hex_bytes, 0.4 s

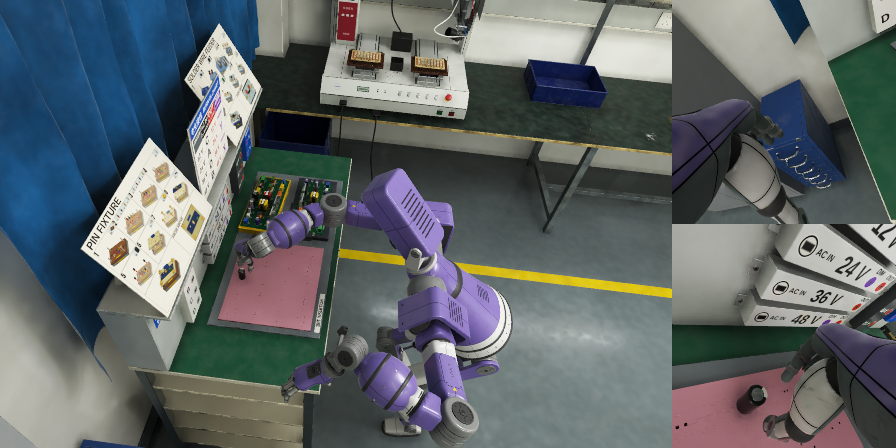R -248 1397 1076, 0 100 0, -62 0 79, 27, tips 15 18 124, 15 76 125, 7 44 74, -10 40 66. L -7 1283 572, 0 100 0, 98 0 19, 96, tips 15 12 123, 21 -106 124, 4 -106 125, -13 -107 122. Base. Camera 1480, 4 73 68, 100 -6 0

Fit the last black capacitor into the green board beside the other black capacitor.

8CA7F69018017FF7E4C897FF8348087FF7BB809800800800800800800800800800800800800000800800800800800800800800800800800800800800800
